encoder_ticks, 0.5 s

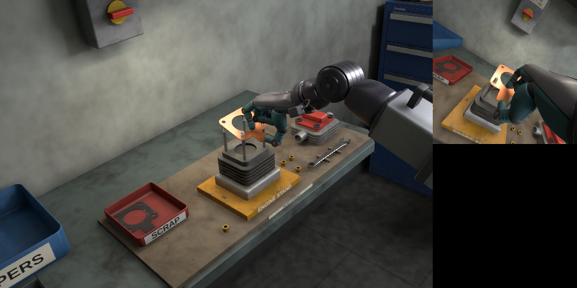R joints -13 110 82 10 -55 1, 712 210 174, 25 24 -94, 93 21 30, 13, tips 17 23 106, 18 69 105, 7 33 70, -8 29 64, -17 31 57. Torso joints 494. Base. Camera 30 644 658, 77 -37 -52, -49 -86 -11
1896,3299,82,2159,1419,2061,13,17,23,106,18,69,105,7,33,70,-8,29,64,-17,31,57,494,0,0,2048

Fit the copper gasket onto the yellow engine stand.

1896,3278,64,2173,1496,2044,14,16,22,105,18,71,105,7,33,70,-9,28,64,-17,31,57,494,0,0,2048
